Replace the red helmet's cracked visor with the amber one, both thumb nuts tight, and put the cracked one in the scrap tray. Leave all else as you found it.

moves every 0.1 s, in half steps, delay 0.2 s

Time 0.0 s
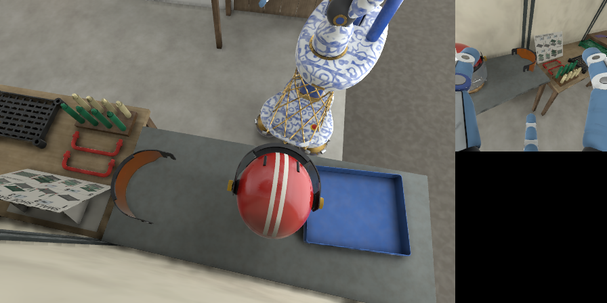C569 R520619424430528434444536574142t500418647i571541647m429541647e641599440

hold
B502499501
B507497504
B514495508
B521492512
B528490516
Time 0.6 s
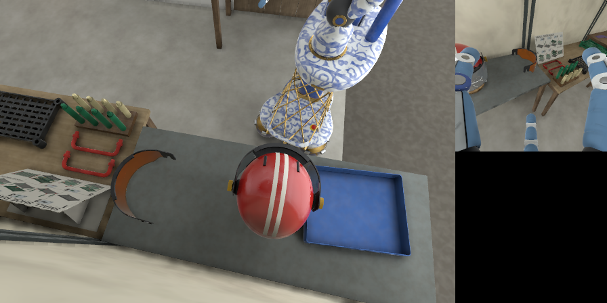C569 R518619421431528433443536574142t500418647i571541647m429541647e639600438

B534487519
B540485522
B544484524
B548483526
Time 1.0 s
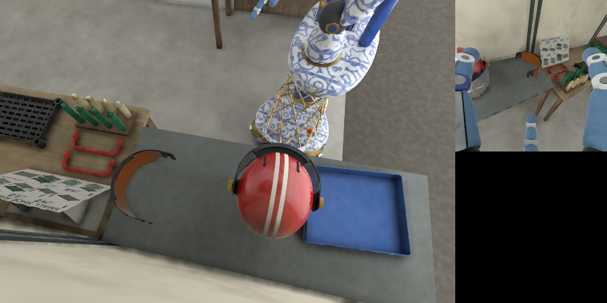C569 R510619407435528429439536571142t500418647i571541647m429541647e629600430

B550482528
B551482529
B551482529
B551482528
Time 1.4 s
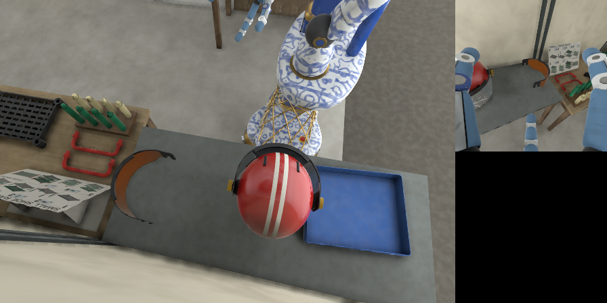C569 R499619384441528424434536565142t500418647i571541647m429541647e616600417

B550482527
B547483526
B542485524
B537486521
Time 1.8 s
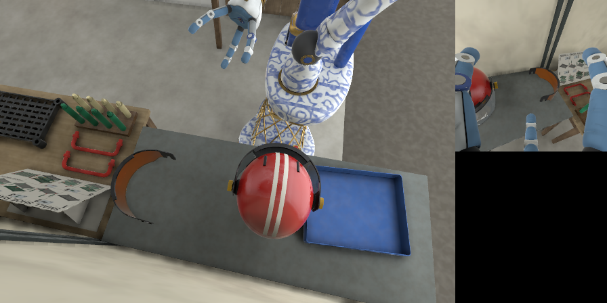C569 R490619360447528420429536560142t500418647i571541647m429541647e604599403

B532488517
B526490514
B520493511
B512495507
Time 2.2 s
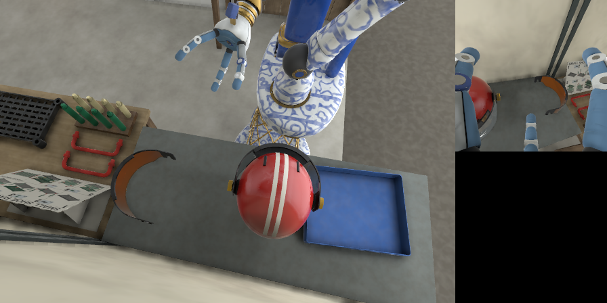C569 R484619343452528417425536556142t500418647i571541647m429541647e597599393

hold
hold
hold
hold
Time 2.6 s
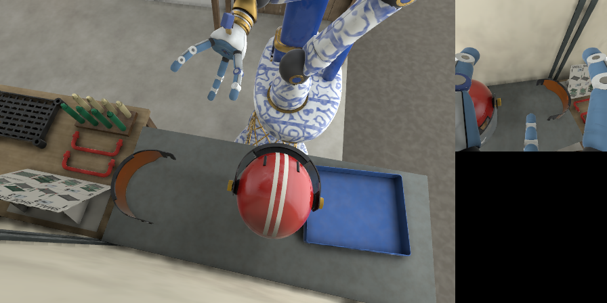C569 R484619341452528417425536555142t500418647i571541647m429541647e595599391

hold
hold
E498500
E482498
E456496
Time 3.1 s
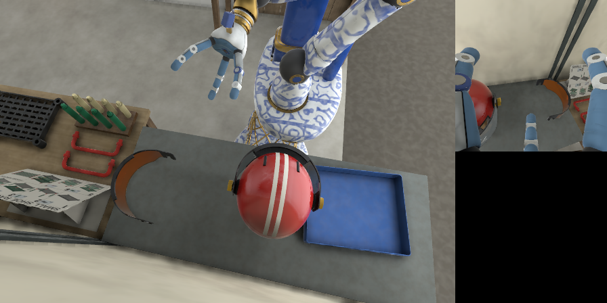C569 R484619341452528417425536555142t500418647i571541647m429541647e595599391

E432494
E425493
E441494
hold
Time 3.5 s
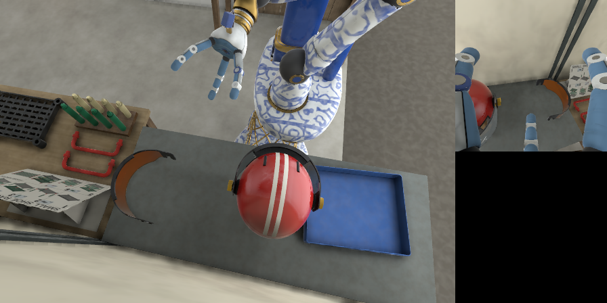C569 R484619341452528417425536555142t500418647i571541647m429541647e595599391

hold
hold
hold
hold
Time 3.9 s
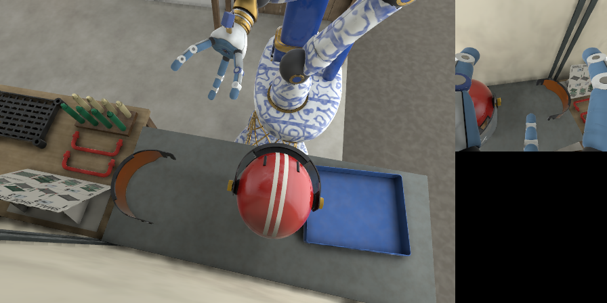C569 R484619341452528417425536555142t500418647i571541647m429541647e595599391

hold
R498506479485500483500t500501500i499500500m501500500
R494514456470500466500t500507500i494497500m506497500
R485522434467492450500t500512500i490494500m510494500
R480528423471482441500t500511500i491494500m509494500
R478532424480472441500t500509499i491495499m509495499
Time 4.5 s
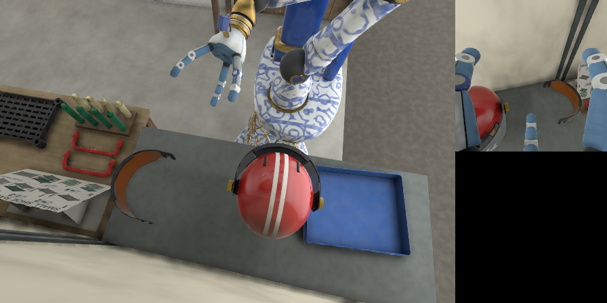C569 R483621335457524413432555548139t500423647i567539647m433539647e588596393

R482534431490464447500t500506500i491495500m509495500
R486536440498460454500t500505500i490495500m510495500
R487540446500458460500t500505500i490494500m510494500
R488548452505458464500t500507500i490494500m510494500
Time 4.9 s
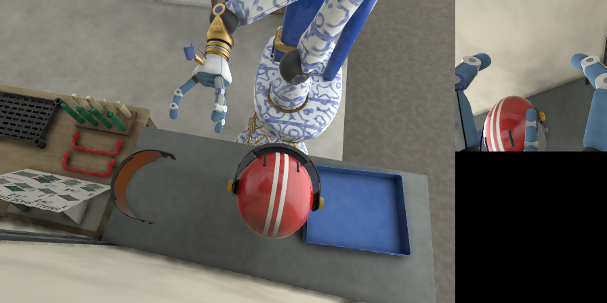C569 R480628319487526404453584529113t500434647i555532647m445532647e561588394

R487554460508456467500t500508500i490494500m510494500
R489564468510456471500t500508500i490494500m510494500
R490574471511456472500t500508500i490494500m510494500
R490586476515456475500t500508500i490494500m510494500e363552475
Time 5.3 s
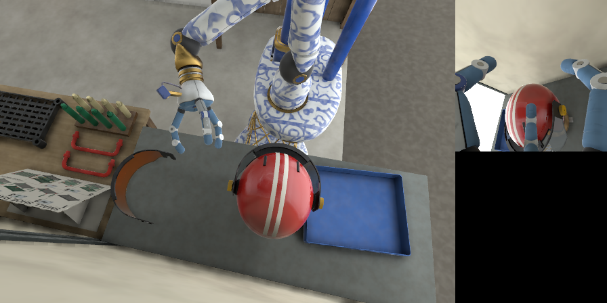C569 R479640309529529409470593521086t500444647i542524647m458524647e531589390

R491598482518456478500t500509500i489494500m511494500
R492610488519456480500t500510500i490494500m510494500
R496618493520458481500t500512500i495497500m505497500
R498620496521462483500t500512500i497498500m503498500
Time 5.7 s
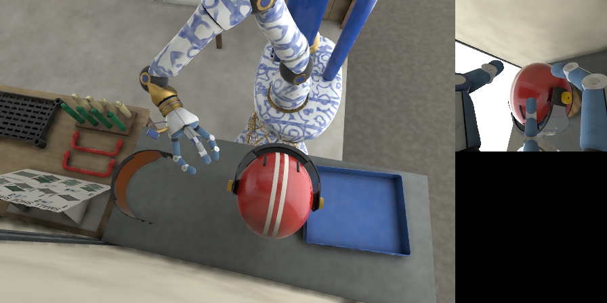C569 R478661305562532428479595524060t500454647i530517647m470517647e503603383

R501616502522464487500
R503598505520470490500t500507498i489493496m511493496
R504576505514478493500t500502500i499500500m501500500
R502542504508488498500t500505499i495497498m505497498
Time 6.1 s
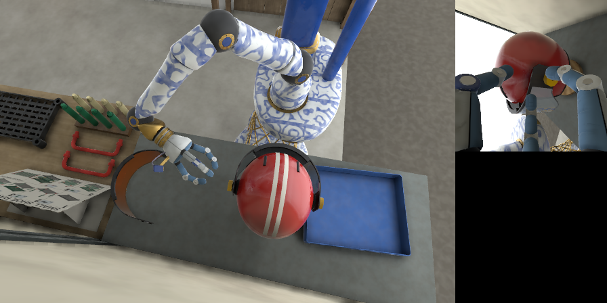C569 R478683306580533449482593533048t500466647i527515647m473515647e487621373

R501516502t500502501i505503502m495503502
hold
Ri504502501m496502501
hold
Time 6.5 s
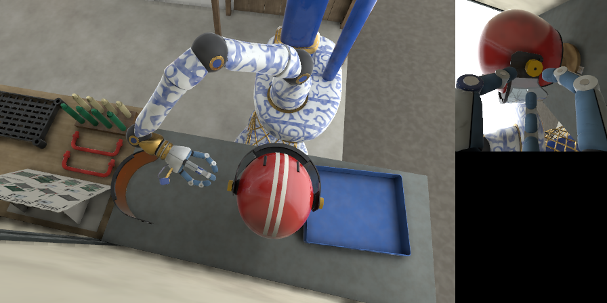C569 R479691306584534457481591536041t500470646i524514646m476514646e484626370

R500498500
hold
R500496500
hold
hold
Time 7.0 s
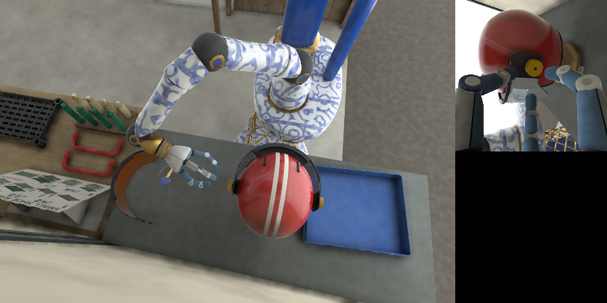C569 R479691306584534457481591536045t500470647i527515647m473515647e484625370

hold
R503504496514502489500
R505508496530506474500
R508512494544508463500
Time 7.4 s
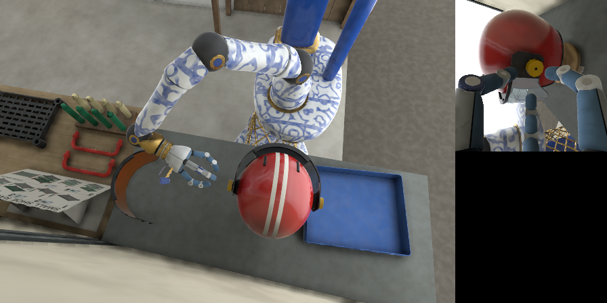C569 R479691306584533458484590539045t500470647i527515647m473515647e484626369

R510514493555506458500
R512516492565504455500
R513516489567502454500e480550485
R514516491568500456500e473554500
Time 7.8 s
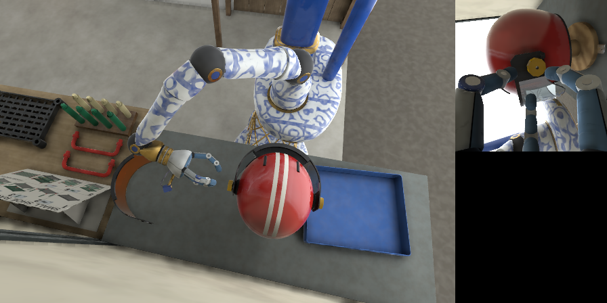C569 R481693305591523465510569571045t500470647i527515647m473515647e482634363

R512516492567498459500e472558507
R512516492567496463500e476558505
R512514492563494465500e480556505
R512514492558494469500e489546492
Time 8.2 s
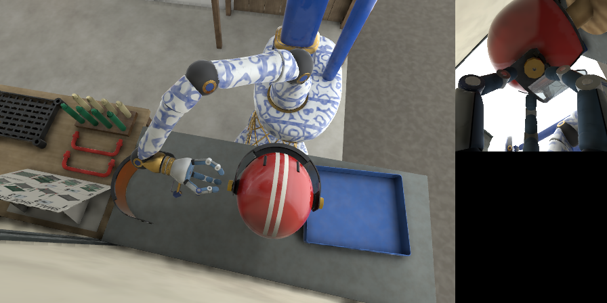C569 R484697303596509475524516596045t500470647i527515647m473515647e477646364

R514512493554494474500
R519508493550494480500
R523504493548496485500
R524502495546498489500
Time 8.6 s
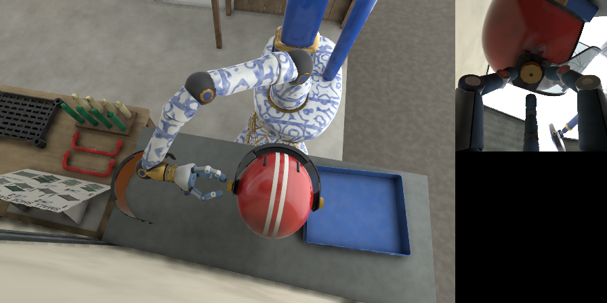C569 R488699302598501480519475595045t500470647i527515647m473515647e476653361

R522500496540500491500
R513498498522500496500
R504498500508500498500
R500500500
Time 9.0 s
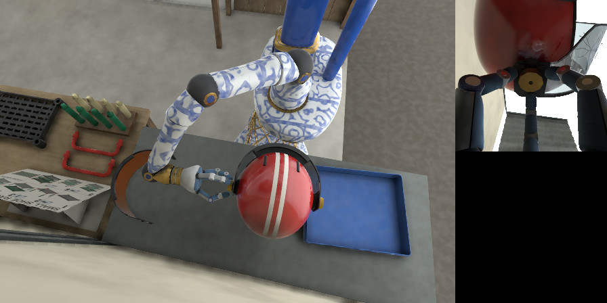C569 R491699301598500480517453586045t500470647i527515647m473515647e478650358

hold
R502500499498500501500t500503500i498499500m502499500
R504498498496500502500t500509500i493496500m507496500
R507498496494500501500t500504500i497499500m503499500
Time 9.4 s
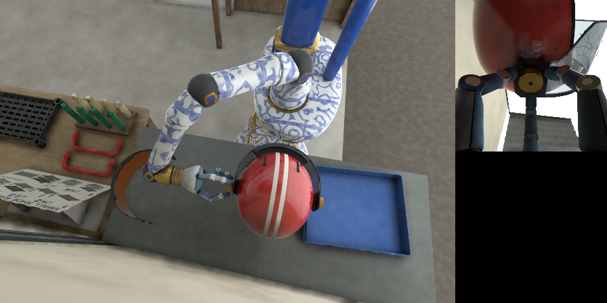C569 R492699301598500480518453586043t500471647i526515647m474515647e478650358

R505498497489500501500t500509497i489494496m511494496
R502500499486500503500t500519491i476486487m524486487
R500500500476500505500t500526486i468481479m532482479
R498500501464500509500t500526486i469481478m531482479
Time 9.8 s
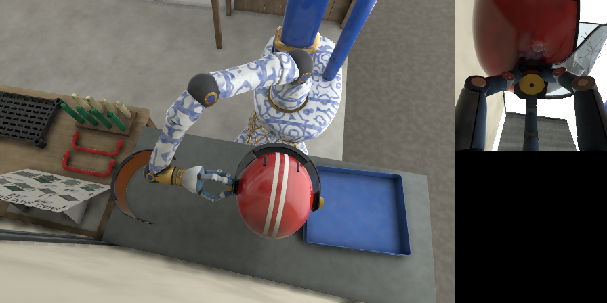C569 R493699301598500480518459589029t500478646i520512645m480511645e478650358

R498500501434502515500t500528484i467479475m533481476
R498500501405502520500e485512528
R498498501391500522500
R498498501389500523500i469478476
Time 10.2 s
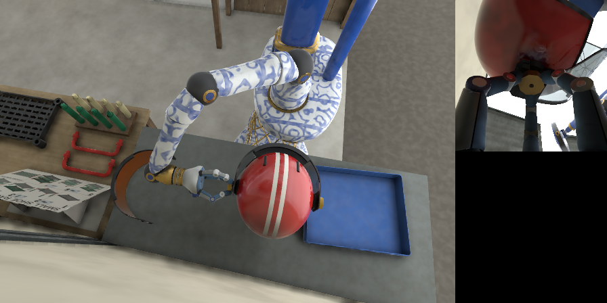C569 R493699301598500480520505598027t500479645i518513645m481511645e476651361

R498498501386502522500
R498498501386502522500
R497498499386502522500e484524532
R497498499388502521500
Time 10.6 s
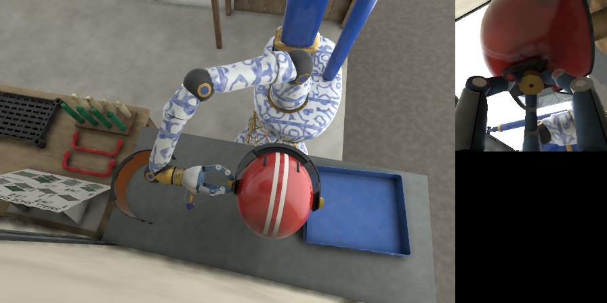C569 R493699301598500481512577562027t500479645i518513645m481511645e473654367

R497498499386500522500
R497498499388500521500
R498498501388502521500
R498496501386502522500i470476476e487534528
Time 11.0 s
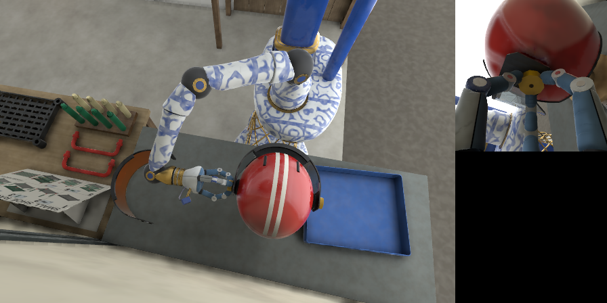C569 R493699301598500481497599486027t500479645i518513645m481511645e470659372

R498496501386500522500
R498496501386500522500
R498496501388500521500
R498496501388500521500
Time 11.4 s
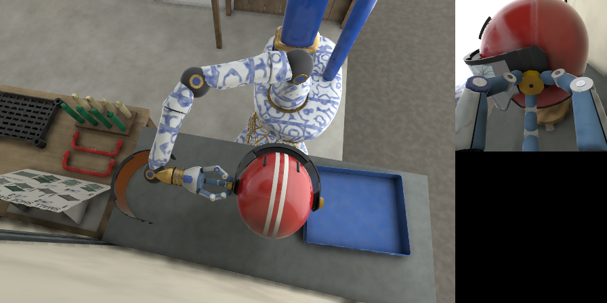C569 R493699301598501481484556419027t500479645i518513645m481511645e468666377

R498496501387500519500
R498496501385500520500i471476476m534483476
R499496503386500522500e499552521
R499496503388500521500
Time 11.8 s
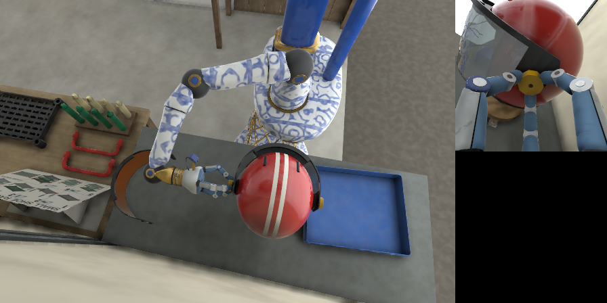C569 R492699300598500481481476405027t500478646i517512645m481510645e467674381

R499496503388500521500
R499496503388500521500
R499496503386500522500
R499496503386498522500
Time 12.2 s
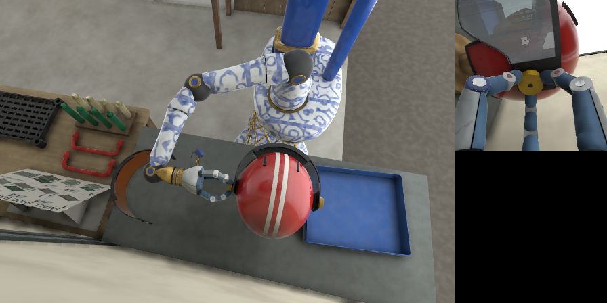C569 R492699300598501480491412453027t500478646i518511645m481510645e468684384

R499498503388498521500
R499498503388500521500e504514503
R499498503388500521500e500500500
R499498503388500521500e502506499
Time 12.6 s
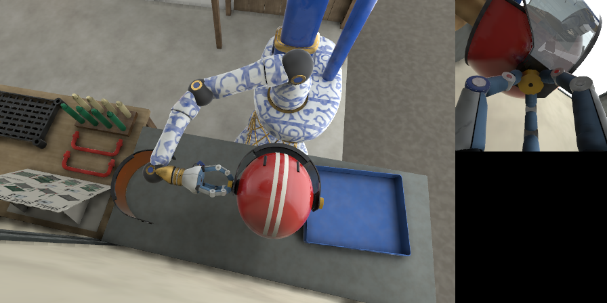C569 R492699300598500480507406533027t500478646i519511645m482511645e469690385

R499498503386500522500i469477475m531482477
R499498503395500522500
R499500503434498515500
R498500501
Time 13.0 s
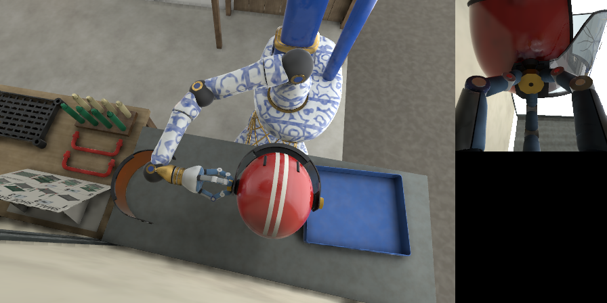C569 R492699301598500480519460590027t500478646i520510646m483511645e470694385

R498500501496500500500
hold
Ri467478475m529481478
R500500500500500500500
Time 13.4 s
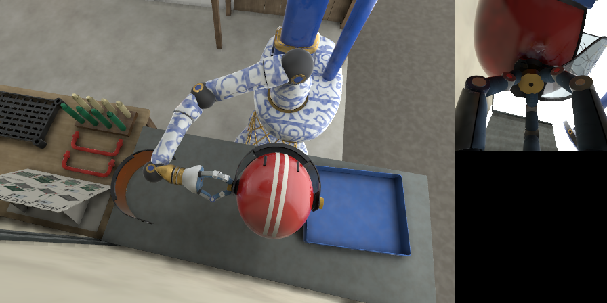C569 R492699301598501480520471594027t500478646i520510646m483511645e470695385

hold
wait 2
R500500500500500500500m529480478
hold
hold
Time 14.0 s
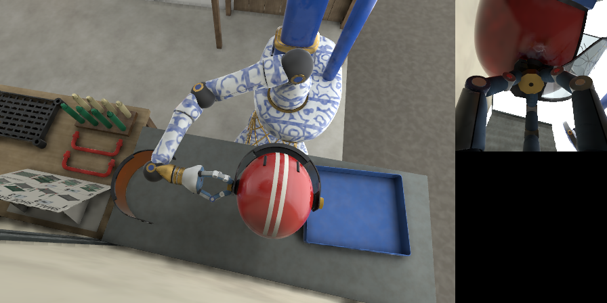C569 R492699301598501479520472594027t500478646i520510646m483511645e470695385

hold
Rt500527484i469479476m528481479
R500500500505498497500t500514494i483489491m514490492
R498500501512498497500t500499500i499500500m501500500
R498500501513498496500i501501500m499500500
R500500500516498497500t500499500i501501500m499501500
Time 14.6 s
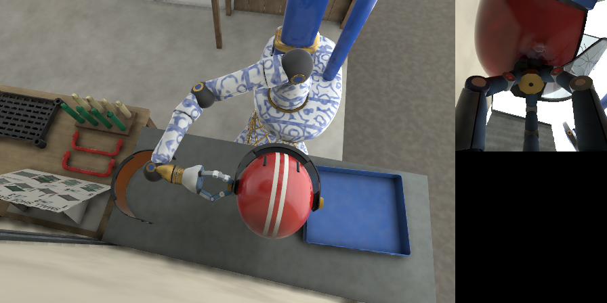C569 R492699301598500480520469593029t500477646i521510646m482511645e470695385

R500500500524498495500t500499499i501501499m499501499
R500500500537500493500t500498500i502501500m498501500
R500498500565500488500t500495500i504503500m494502500
R502498499593500481500t500494501m494502501
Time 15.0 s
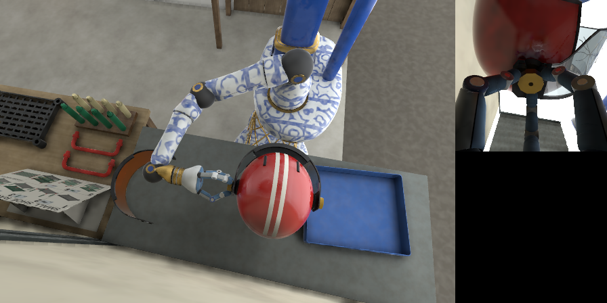C569 R492699301598500480518456588033t500474646i522511646m481513645e470693384

R502500499608500479500i503503500m495502501
R500500500609500478500t500499500
R500500500609500478500e495462494
R500500500608498479500
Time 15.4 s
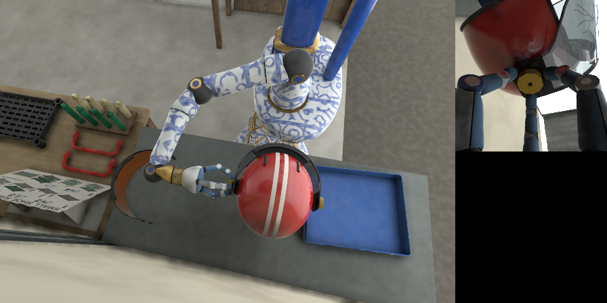C569 R492699301598500480509409541044t500469647i526514646m475515646e468684384

R500500500608498479500
R500500500609500478500
R500500500609500478500
R502500499608498479500
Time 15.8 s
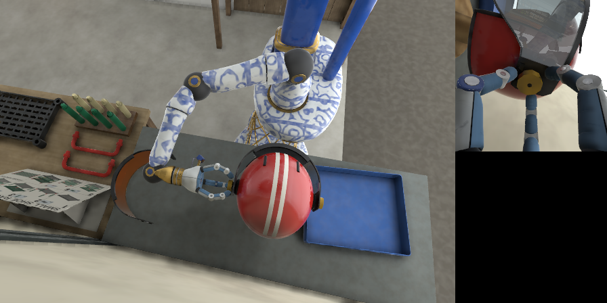C569 R492699301598500481493407464045t500469646i527515646m474515646e467675382

R502500499608498479500e503466479
R500498500609500478500
R500500500609500478500
R500500500609498478500
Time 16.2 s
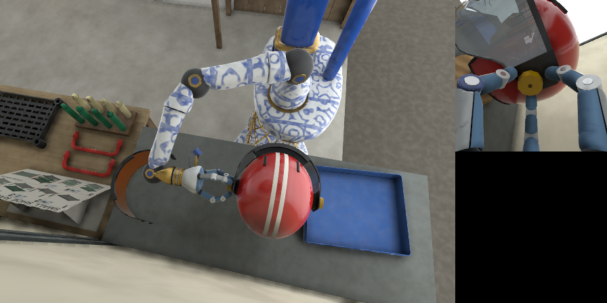C569 R492699301598500481482472406045t500469646i527515646m474515646e468667378

R500500500608498479500
R500500500608498479500e509474478
R502500499609500478500
R502500499609500478500
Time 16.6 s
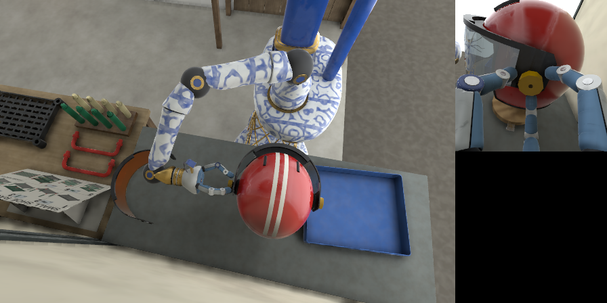C569 R492699301598500481483541410045t500469646i527515646m474515646e470660373

R500498500608498479500
R500500500609498478500
R500500500609498478500e512482479
R500500500608500479500
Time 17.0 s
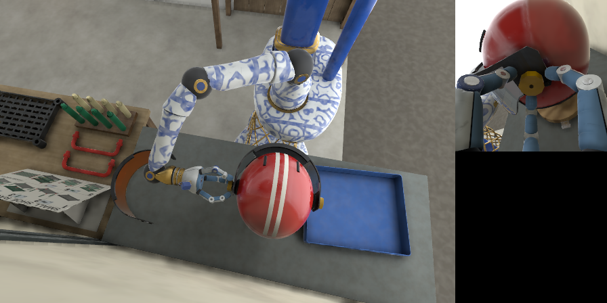C569 R492698301598500481494594467045t500469646i527515646m474515646e472655367

R500500500609500478500
R502500499609498478500
R500500500609498478500e508492485
R500500500608498479500e502498499
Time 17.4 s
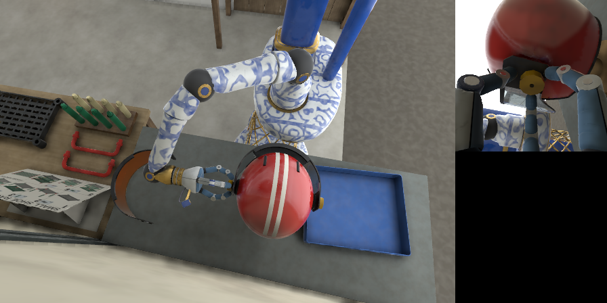C569 R492699301598500480509589545045t500469646i527515646m474515646e475652362

R501500502608498479500e499500503
R500500500609500478500e499500503
R500500500609500478500e501498497
R500498500601498480500
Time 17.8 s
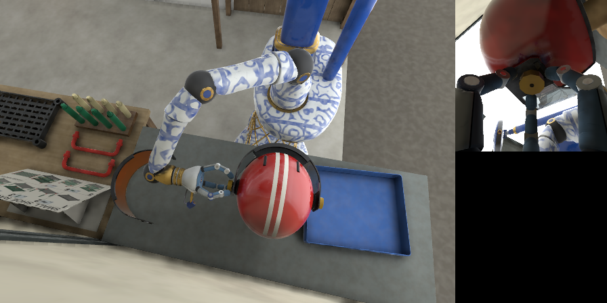C569 R492699301598500481519529594045t500469646i527515646m474515646e475651362

R500498500565498486500
R500500500524500495500
hold
hold
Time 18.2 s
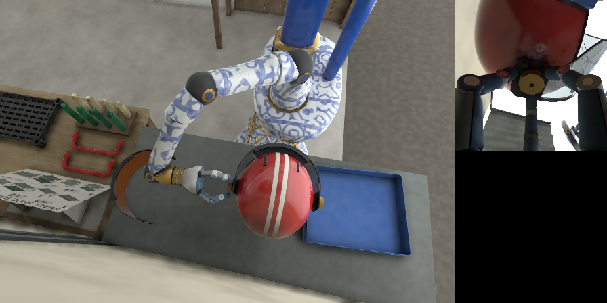C569 R492699301598500480519470593045t500469646i527515646m474515646e476650360

hold
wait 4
R500500500498500501500t500505500i496498500m504497500
R500500500495500503500t500510500i491495500m509495500
R500500500490500503500t500511500i491495500m509495500
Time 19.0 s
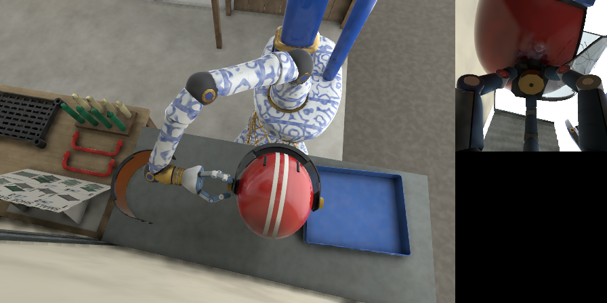C569 R492699301598500480519470594043t500470646i526515646m475515646e476650360

R500500500486500503500t500503499i495498499m505497498
R500500500478500504500t500511494i485491492m516491491
R502500499463500507500t500522487i473483481m529484480
R500500500433500513500t500527484i467480475m535481474
